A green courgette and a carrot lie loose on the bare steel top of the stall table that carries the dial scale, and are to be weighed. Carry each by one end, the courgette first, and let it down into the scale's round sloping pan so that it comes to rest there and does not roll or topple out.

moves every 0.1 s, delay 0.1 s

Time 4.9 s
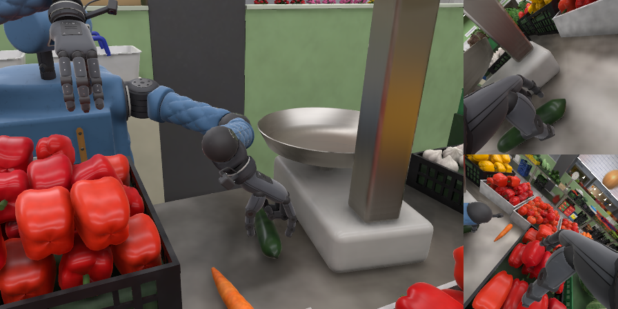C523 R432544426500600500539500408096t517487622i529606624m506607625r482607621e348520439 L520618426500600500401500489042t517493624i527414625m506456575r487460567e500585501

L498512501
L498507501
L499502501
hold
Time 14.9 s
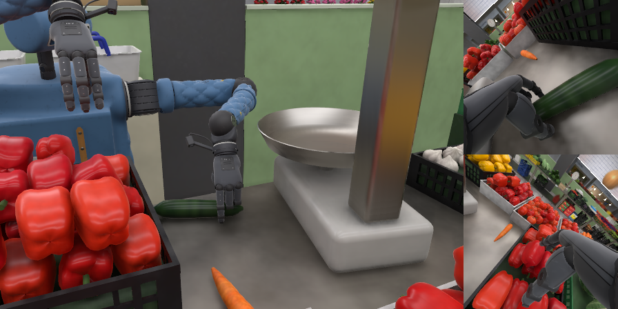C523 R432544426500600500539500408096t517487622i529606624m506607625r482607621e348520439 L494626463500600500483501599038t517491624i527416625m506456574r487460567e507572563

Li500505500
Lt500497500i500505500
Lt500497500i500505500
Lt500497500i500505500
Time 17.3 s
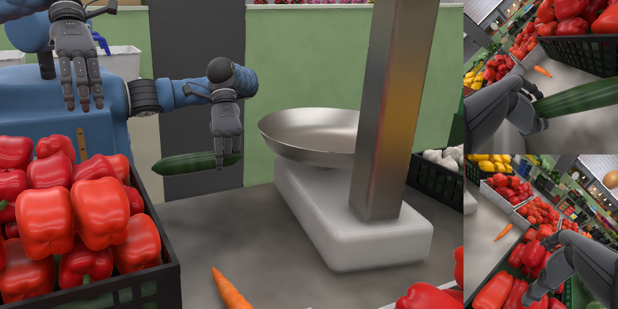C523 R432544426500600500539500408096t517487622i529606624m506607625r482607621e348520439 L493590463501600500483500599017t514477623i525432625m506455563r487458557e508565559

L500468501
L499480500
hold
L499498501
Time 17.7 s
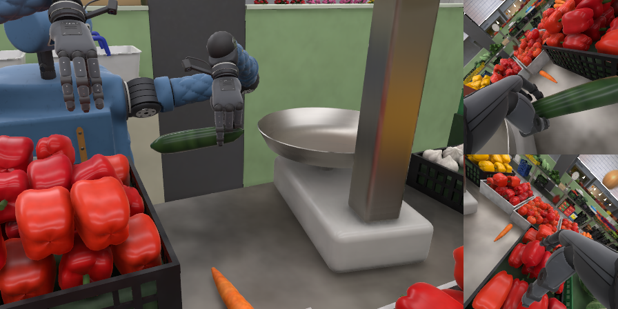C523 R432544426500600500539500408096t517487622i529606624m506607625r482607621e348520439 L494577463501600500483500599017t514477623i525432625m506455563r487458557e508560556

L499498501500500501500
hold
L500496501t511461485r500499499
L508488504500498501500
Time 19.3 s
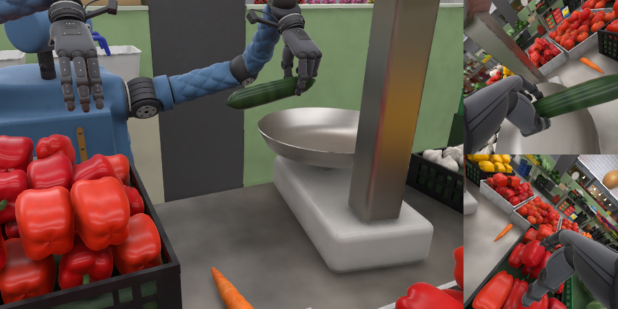C523 R432544426500600500539500408096t517487622i529606624m506607625r482607621e348520439 L540550478497600500451499587017t516478623i525432625m506455563r486457556e507553553

L546498512501491499500
L545508510500493499500
L542518508500495499500e499496490
L537528505500496499500e501504492
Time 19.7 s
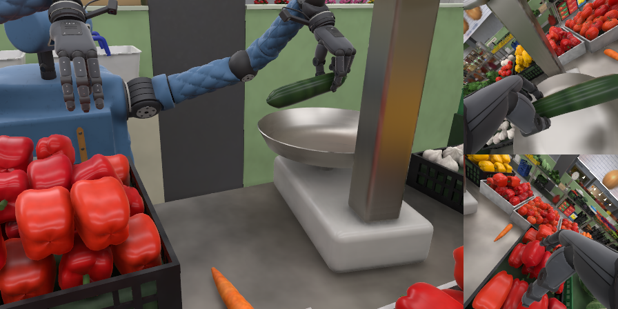C523 R432544426500600500539500408096t517487622i529606624m506607625r482607621e348520439 L561551484498600501441498581017t516478623i525432625m506455563r486457556e507549547

L531534502499497498500e503511495
L525540500499497499500
L519540500
L510536500500499499500
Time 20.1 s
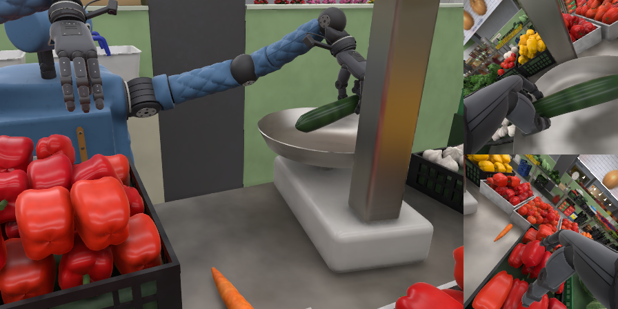C523 R433544426500600500539500408096t517487622i529606624m506607625r482607621e348520438 L576567485499600500437499578017t516478623i525432625m506455563r486457556e508553546

L502530501
L499524501
L499520501
L499516501
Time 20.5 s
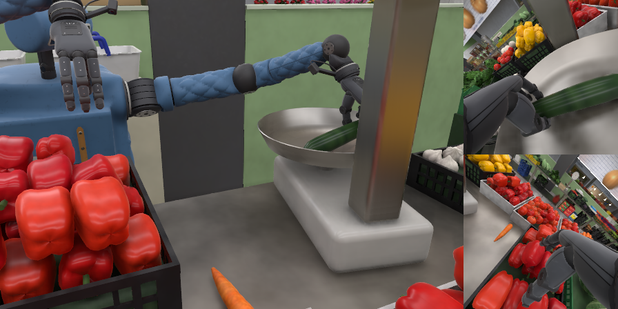C523 R432544426500600500539500408096t517487622i529606624m506607625r482607621e348520438 L580582485500600501436499577017t516477623i525432625m506455563r486457556e509560549

L499511502
L499505502
hold
L498498500
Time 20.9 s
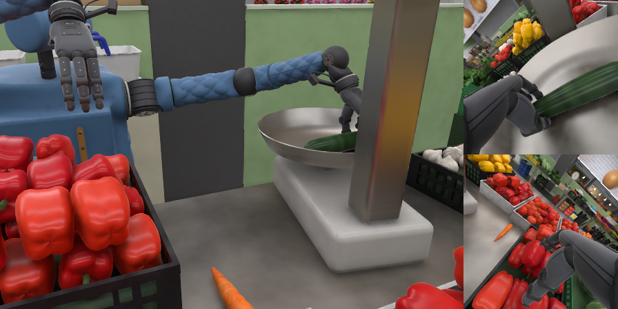C523 R432544426500600500539500408096t517487622i529606624m506607625r482607621e348520438 L580588485500600500436500577017t517478623i525432625m506455563r486457556e509562551

hold
hold
hold
L498499501t508465488i497537482
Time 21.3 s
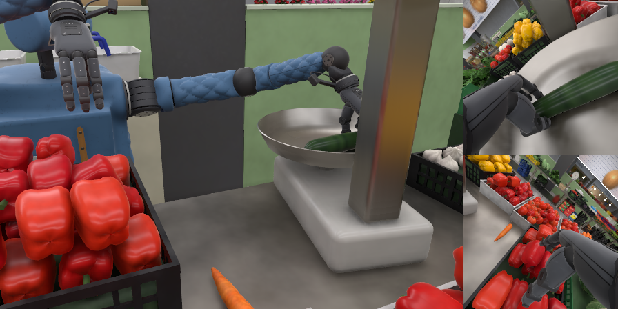C523 R432544426500600500539500408096t517487622i529606624m506607625r482607621e348520438 L580588485499600500436500577017t517477623i525432625m506455563r486457556e509562551

Lt504483496i498518494
Lt500501500i500499500
hold
Lt500501500i500499500
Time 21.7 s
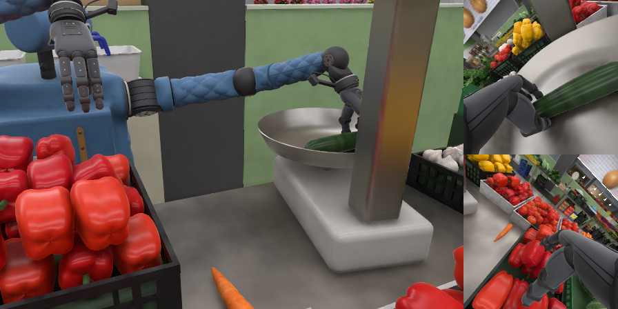C523 R432544426500600500539500408096t517487622i529606624m506607625r482607621e348520438 L580588485500600500437500577019t516479623i526431625m506455563r486457556e509562551

Lt500501500i500499500
Lt500503500i500497500
Lt501508500i501491500m500501505r500502504
L498498500t501512500i501486500m500500506r500503506
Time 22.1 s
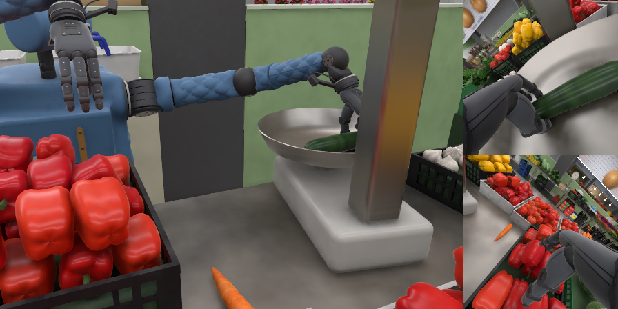C523 R432544426500600500539500408096t517487622i529606624m506607625r482607621e348520438 L580588485500600500436499577023t516482623i526428625m506455563r486457556e509562551

Lt501509500i501490500m500500506r500502507
Lt500504500m500499505r500500506
Lm500499505r500500504
Lm500501505
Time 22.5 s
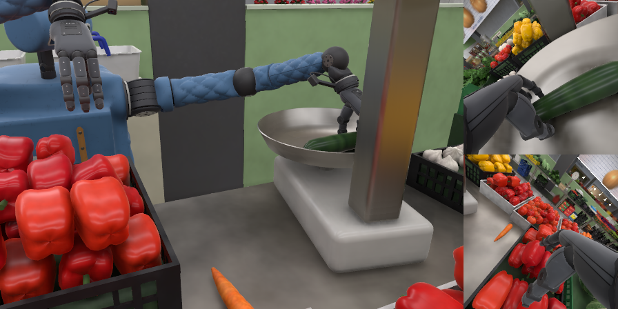C523 R432544426500600500539500408096t517487622i529606624m506607625r482607621e348520439 L580588485500600500436499577040t517492623i527416625m506456570r487460564e509562551

Lm500501503r500500501
Lr500500501
hold
hold
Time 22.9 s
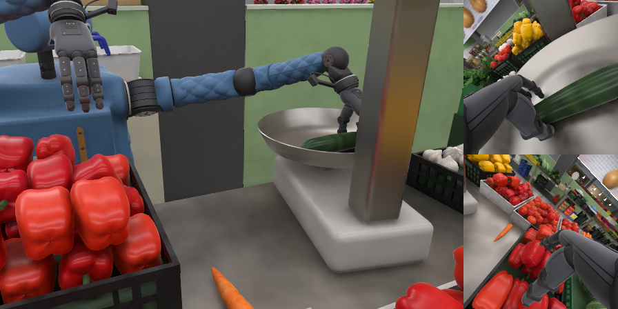C523 R432544426500600500539500408096t517487622i529606624m506607625r482607621e348520439 L580588485500600500436499577040t517492623i527416625m506456574r487460566e509562551

L497487500m500500501
L494474497
L486466490500501499500
L478464484500503499500
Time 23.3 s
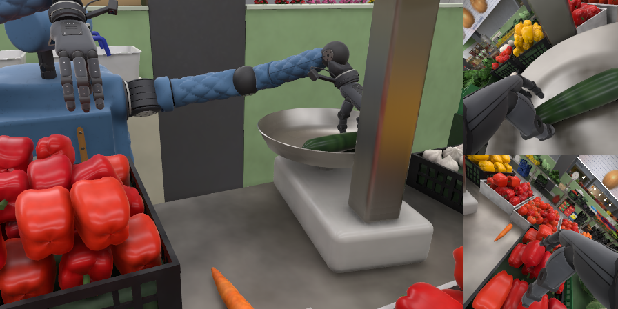C523 R433544426500600500539500408096t517487622i529606624m506607625r482607621e348520439 L579583484500600500436500577039t517492623i527416625m506456575r487460567e509560550

L470468478501507499500e497485491
L465474473501512499500
L462479470501515499500
L460484469501515499500
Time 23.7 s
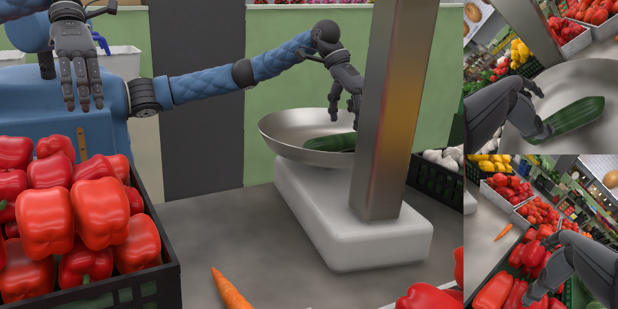C523 R432544426500600500539500408096t517487622i529606624m506607625r482607621e348520439 L568570474501600501445500584039t517492623i527416625m506456575r487460567e509555547

L460488469501514499500
L460491468500515499500
L460494466500515498500
L460497466501515498500e497491483
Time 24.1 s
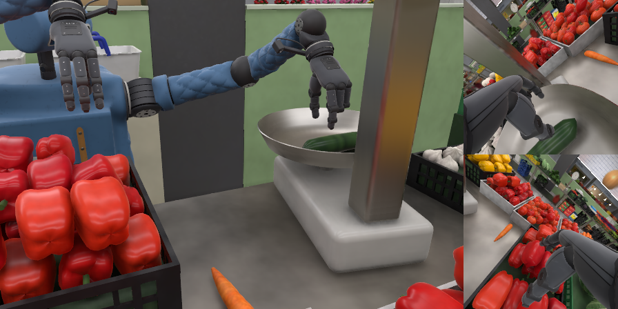C523 R432544426500600500539500408096t517487622i529606624m506607625r482607621e348520439 L551565460504600502466500594039t517492623i527416625m506456575r487460567e508552541

L461500465500516499500
L463503465500516499500
L464508465500516499500
L464510465499516498500
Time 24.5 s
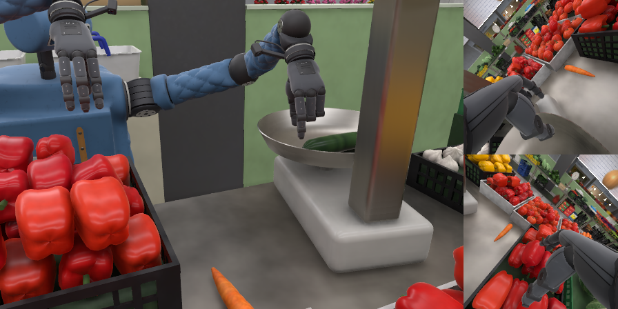C523 R432544426500600500539500408096t517487622i529606624m506607625r482607621e348520439 L534565444507600502490499599039t517492623i527416625m506456575r487460567e507549533

L465513466499517498500
L467516466500517499500e494500472
L469521466500516499500
L470525467500516498500
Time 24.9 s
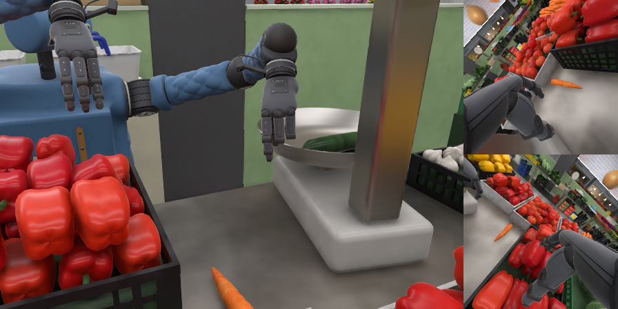C523 R432544426500600500539500408096t517487622i529606624m506607625r482607621e348520439 L519572428509600499516499599039t517492623i527416625m506456575r487460567e506549522

L472528469499516499500
L474530471499516499500
L476532472499516499500
L477534472498516499500
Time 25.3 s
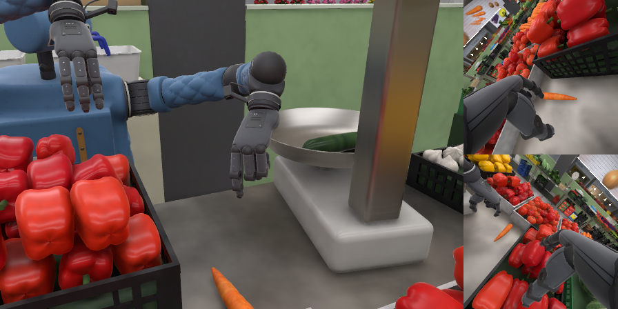C523 R432544426500600500539500408096t517487622i529606624m506607625r482607621e348520439 L507585413511599497540499592039t517492623i527416625m506456575r487460567e503554510

L479536474498516499500e487516469
L481536476499515499500
L483531479499513499500
L486526484499511500500
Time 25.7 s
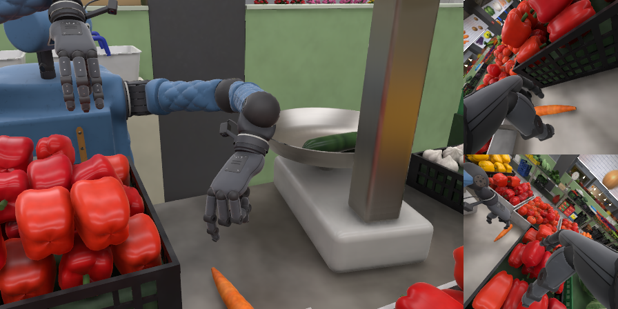C523 R432544426500600500539500408096t517487622i529606624m506607625r482607621e348520439 L498601401511599492561500579039t517492623i527416625m506456575r487460567e498561497

L492514492499507500500
L496503498
hold
hold
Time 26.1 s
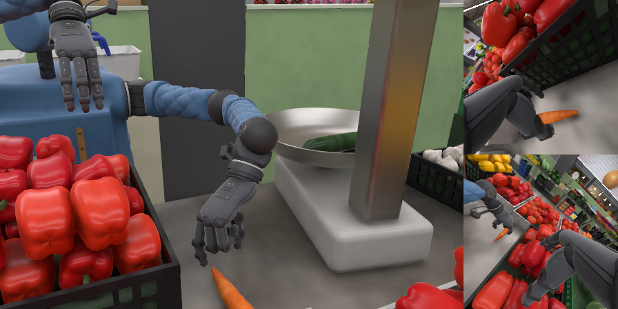C523 R432544426500600500539500408096t517487622i529606624m506607625r482607621e348520439 L495609396510599490569500572039t517492623i527416625m506456575r487460567e494566490

L499509501t500498500i500502500
L500519500t500495500i500504500
L500523500i500504500
L499522500500500499500i500504500
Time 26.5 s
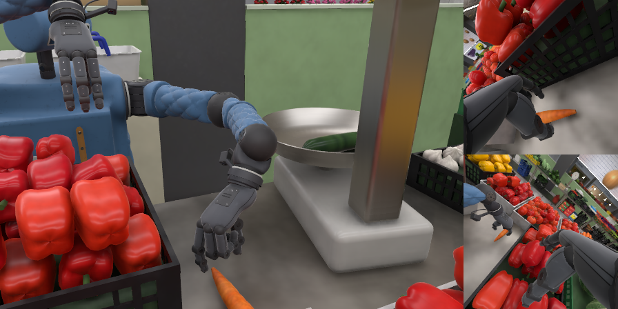C523 R432544426500600500539500408096t517487622i529606624m506607625r482607621e348520439 L495614396510599490569500572037t517490623i527417625m506456575r487460567e494568490

L498519501t500498500i500504499m500500499
L498516502t501485498i499516497m500500497r500500498
L499513502t500499500i500503500m500500499r500501500
L499511501i501496501m500500501r500500501
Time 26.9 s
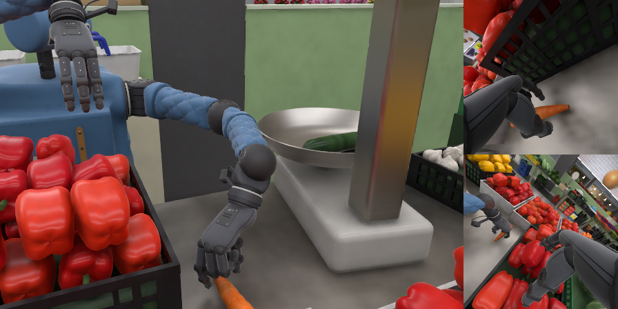C523 R432544426500600500539500408096t517487622i529606624m506607625r482607621e348520439 L495623395510599490569500572026t517484623i526426624m506456574r487460566e494573490

L498505501r500500501
hold
hold
hold
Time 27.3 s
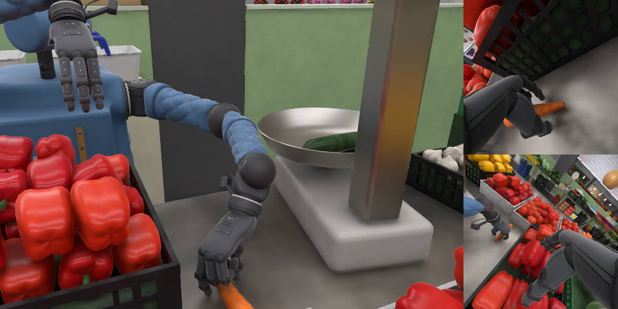C523 R432544426500600500539500408096t517487622i529606624m506607625r482607621e348520439 L495626396510599490569500572030t517486623i526422625m506456575r487460567e494575490

hold
Lt500496500i500503500
Lt500494500i499505500
Li500505500
Lt500496500i499505500
Lt500497500i499505500
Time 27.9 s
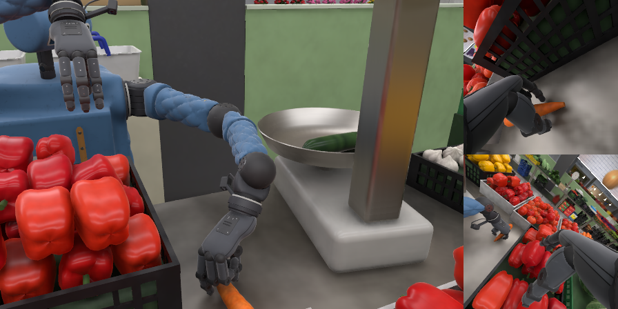C523 R432544426500600500539500408096t517487622i529606624m506607625r482607621e348520439 L495626396510599490569500572023t517481623i526427625m506456575r487460567e494575490

Lt500497500i500505500
Lt500497500i500506500
Lt500496500i500506500
Lt500496500i500506500
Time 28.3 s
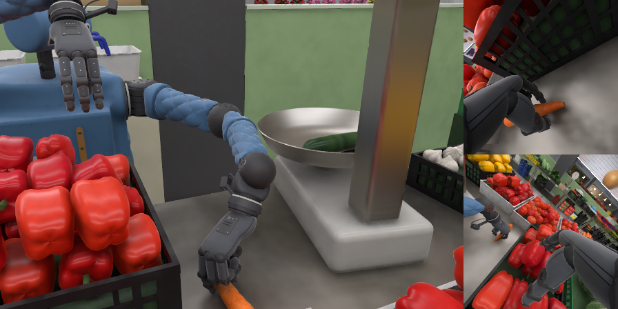C523 R432544426500600500539500408096t517487622i529606624m506607625r482607621e348520439 L495626396510599490569500572016t517477623i525434625m506456575r487460567e494575490

Lt500496500i500506500
Lt500496500i500506500
Lt500496500i500506500
Lt500493498i499509497m500500499
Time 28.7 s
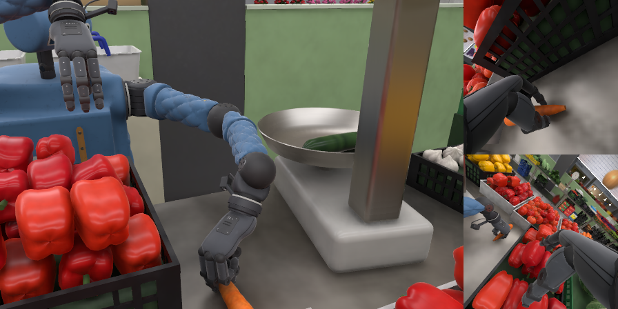C523 R432544426500600500539500408096t517487622i529606624m506607625r482607621e348520439 L495626396510599490569500572009t517474624i525439626m506456575r487460567e494575490

Lt502477493i498523489m500500497r500500497
Lt505464484i497534479
Lt506460481i497536476m500500497r500500497
L499497501t508459481i497536477m500500497r500500497
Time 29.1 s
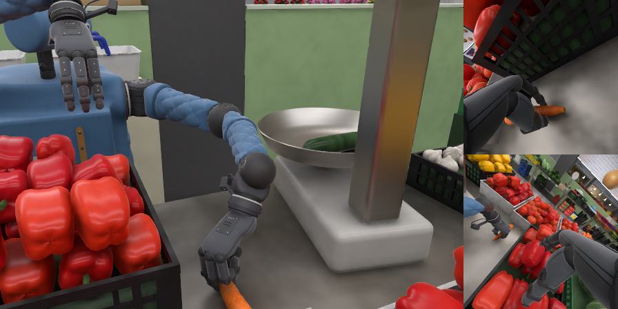C523 R432544426500600500539500408096t517487622i529606624m506607625r482607621e348520439 L495627396510599490569500572005t514471623i524443624m506456572r487460564e494575490

L499489500t510461482m500500497r500500497e497494494
L498479500t513462482m500500497r500500497e497489494
L498469499t514462482i497536476m500500497r500500497e495486494
L499461500
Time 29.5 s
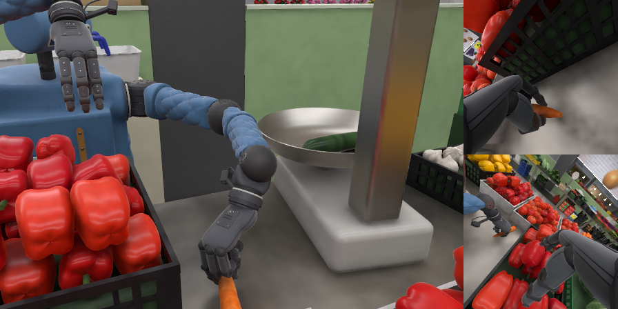C523 R432544426500600500539500408096t517487622i529606624m506607625r482607621e348520439 L495621395510599491569499572004t510470622i524443624m506456568r487460560e494572490

L499456501t515462482i497537476m500500497r500499498
L498454501
L498453501
L497455502t515462482m500499498r500499498
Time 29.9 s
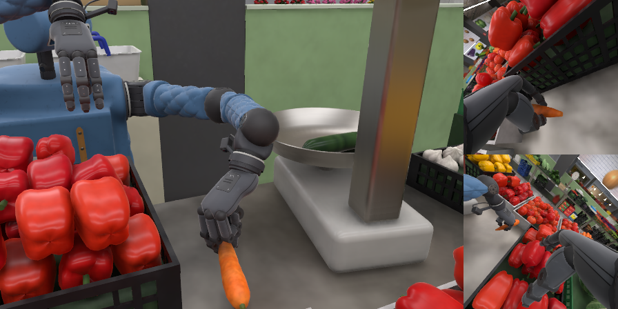C523 R432544426500600500539500408096t517487622i529606624m506607625r482607621e348520439 L496602395510599491569500572004t510470622i524443624m506456565r487459558e492564488

L497460503
L498467503
L498481502
L498493502t514461481r500499500
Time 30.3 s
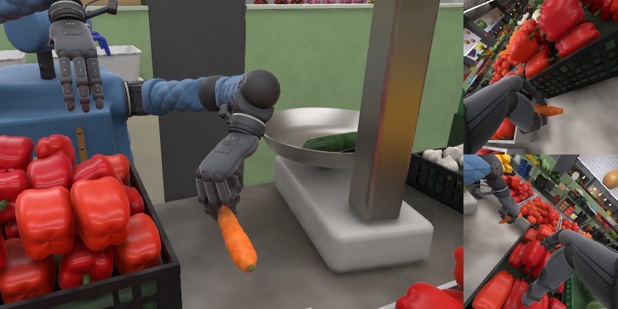C523 R432544426500600500539500408096t517487622i529606624m506607625r482607621e348520439 L495587395510599490569500572005t513470623i524442625m506455564r487458556e489556486

hold
hold
hold
hold
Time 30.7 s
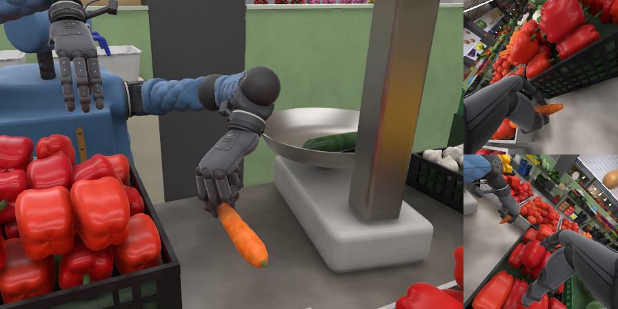C523 R433544426500600500539500408096t517487622i529606624m506607625r482607621e348520439 L495586395510599491569500572006t516471623i524442625m506455564r486457556e488556486

hold
L497498502
Le498499497
hold
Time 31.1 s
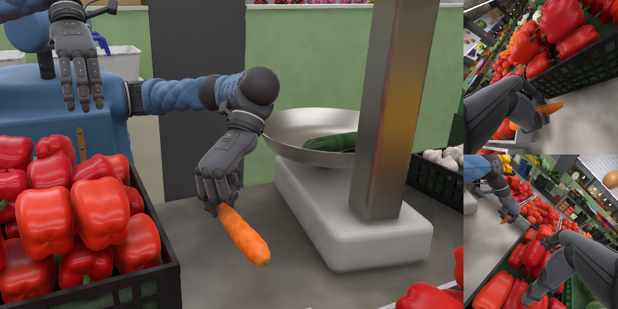C523 R432544426500600500539500408096t517487622i529606624m506607625r482607621e348520439 L495586396510599491569500572006t517471623i524442625m506455564r486457556e489556486

hold
hold
L502489512499496501500
L506478523498491503500
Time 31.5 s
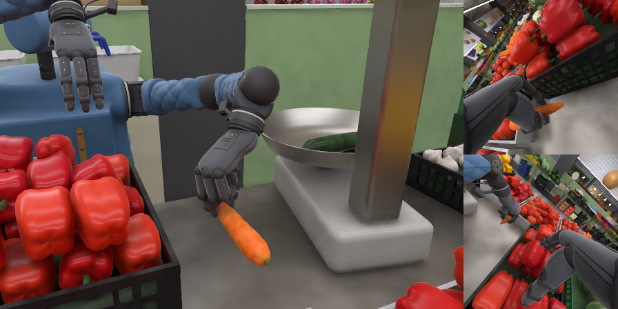C523 R432544426500600500539500408096t517487622i529606624m506607625r482607621e348520439 L495586396510599491569500573006t517471623i524442625m506455564r486457556e489555486

L510468532497487504500e524489538
L511464537497485504500e522486543
L513465540496484504500
L515467541496484504500
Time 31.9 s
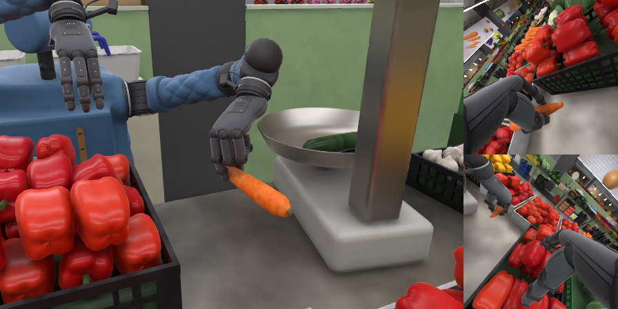C523 R432543426500600500539500408096t517487622i529606624m506607625r482607621e348520439 L500573410507599488552507585006t517471623i524442625m506455564r486457556e499551504

L518472542498484504500
L520473542499484504500
L521475544500484502500
L521478544501484501500
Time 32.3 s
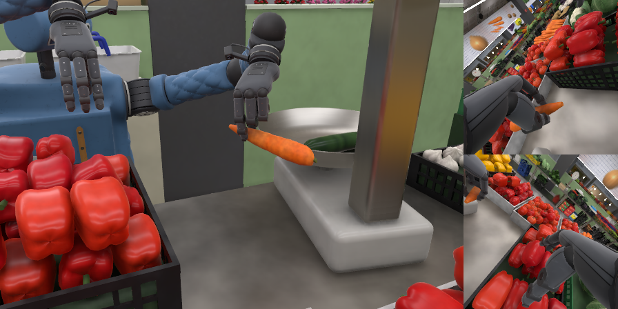C523 R433544426500600500539500408096t517487622i529606624m506607625r482607621e348520439 L509561429504599486528512595006t518471623i524442625m506455564r486457556e506549524

L523482544502484501500e502499531
L525485544502484501500
L525487545502484500500
L526489545502484500500
